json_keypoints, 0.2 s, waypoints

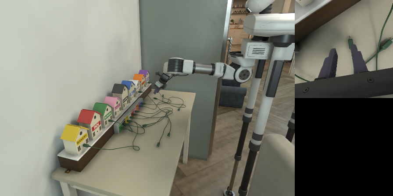R 804 -236 76, 49 -17 -86, -32 -95 0, 28. Base. Camera 381 1132 642, 32 -86 -40, -94 -33 -3
{"arm": {"points": [745.9, -215.3, 179.1, 812.1, -213.0, 76.2, 796.6, -258.1, 76.3]}, "base": [0.0, 0.0, 0.000]}

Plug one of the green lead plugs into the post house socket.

{"arm": {"points": [740.9, -229.6, 154.7, 806.7, -227.8, 51.5, 790.8, -272.9, 51.7]}, "base": [-0.2, 0.4, 0.000]}
